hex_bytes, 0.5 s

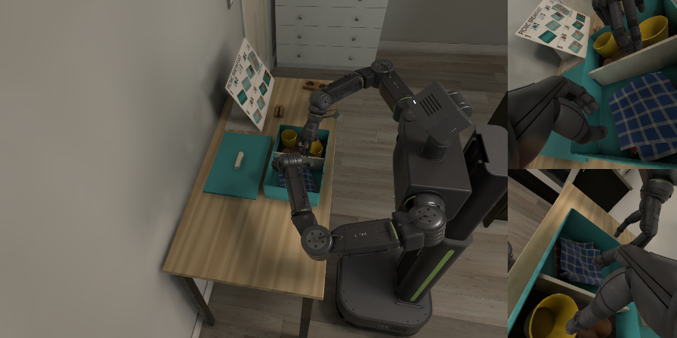R 159 1098 1004, 0 100 0, -50 0 -87, 81, tips 12 -10 103, 20 89 104, 6 90 105, -8 34 58, -18 33 51. L 43 1097 868, 0 100 0, 28 0 -96, 26, tips 13 -20 105, 18 -58 106, 4 -58 105, -11 -58 102, -23 -60 92. Base. Camera 1229, -6 77 63, 100 7 0

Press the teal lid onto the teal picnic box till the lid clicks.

6B089C8117FE80896D5278008F48117FF72D80C7FF7308008008017F080080080075D9EC7BE7F88026DCAF0800800800800800800800800800800800800800800800800800800
